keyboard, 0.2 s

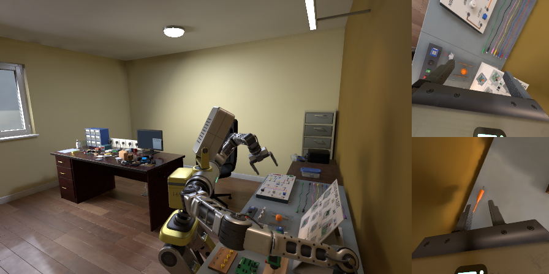R 367 605 395, 4 86 -51, -100 -1 -9, 36. L 354 400 1194, 52 85 4, 84 -50 -23, 110. Base. Camera 671, 0 17 99, 100 2 0

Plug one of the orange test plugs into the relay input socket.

R> a1 f12 s10 k4
